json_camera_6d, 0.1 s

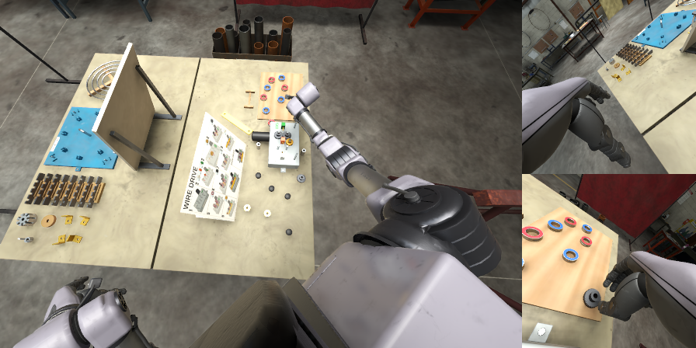R 204 -353 913, 0 32 95, 28 -91 30, 26, tips 15 26 124, 22 67 125, 5 67 125, -11 40 66, -27 38 59. L -441 314 480, 0 31 95, 99 16 -6, 96, tips 15 12 123, 26 -105 124, 5 -106 125, -16 -106 122, -40 -102 103. Base. Camera 842, 0 -32 -95
{"right": {"position": [0.204, -0.353, 0.913], "rotation": [-0.959, -0.268, 0.091, 0.283, -0.909, 0.305], "gripper": 0.026, "thumb": [0.015, 0.026, 0.124], "index": [0.022, 0.067, 0.125], "middle": [0.005, 0.067, 0.125], "ring": [-0.011, 0.040, 0.066], "little": [-0.027, 0.038, 0.059]}, "left": {"position": [-0.441, 0.314, 0.480], "rotation": [0.169, -0.936, 0.310, 0.986, 0.160, -0.056], "gripper": 0.096, "thumb": [0.015, 0.012, 0.123], "index": [0.026, -0.105, 0.124], "middle": [0.005, -0.106, 0.125], "ring": [-0.016, -0.106, 0.122], "little": [-0.040, -0.102, 0.103]}, "base": [0.000, 0.000, 0.000]}

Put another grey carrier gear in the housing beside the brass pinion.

{"right": {"position": [0.211, -0.355, 0.936], "rotation": [-0.971, -0.228, 0.076, 0.241, -0.923, 0.300], "gripper": 0.026, "thumb": [0.015, 0.026, 0.124], "index": [0.022, 0.067, 0.125], "middle": [0.005, 0.067, 0.125], "ring": [-0.011, 0.040, 0.066], "little": [-0.027, 0.038, 0.059]}, "left": {"position": [-0.441, 0.314, 0.480], "rotation": [0.171, -0.935, 0.310, 0.985, 0.160, -0.058], "gripper": 0.096, "thumb": [0.015, 0.012, 0.123], "index": [0.026, -0.105, 0.124], "middle": [0.005, -0.106, 0.125], "ring": [-0.016, -0.106, 0.122], "little": [-0.040, -0.102, 0.103]}, "base": [0.000, 0.000, 0.000]}
